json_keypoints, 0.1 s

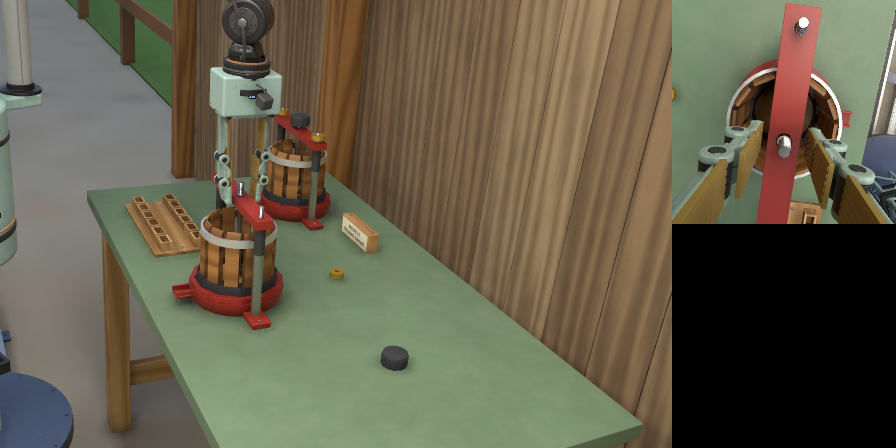R 564 349 241, 0 0 -100, -39 -92 0, 48. Base. Camera 1622 -680 832, -56 72 -40, 76 65 9
{"arm": {"points": [563.3, 348.8, 361.2, 576.9, 379.9, 241.2, 550.7, 317.4, 241.2]}, "base": [0.0, 0.0, 0.000]}

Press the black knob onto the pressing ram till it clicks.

{"arm": {"points": [564.4, 349.1, 397.2, 578.1, 380.3, 277.2, 551.9, 317.8, 277.1]}, "base": [0.1, -0.1, 0.000]}
